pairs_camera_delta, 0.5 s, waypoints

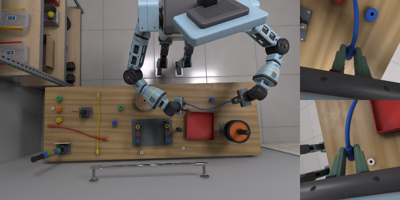R 232 24 1317, 51 -14 85, -1 98 17, 17. L 576 8 1321, -29 24 93, -17 -97 19, 17. Base. Camera 1441, 1 -10 -99

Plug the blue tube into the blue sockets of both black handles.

R: position x=-54 y=+46 z=-51 rotation rx=-9.1 ry=+24.5 rz=+12.0 grip=-17 | L: position x=-111 y=+50 z=-52 rotation rx=-4.9 ry=-26.4 rz=-1.2 grip=-17 | base forward=+0 left=+0 turn_left=+0.0
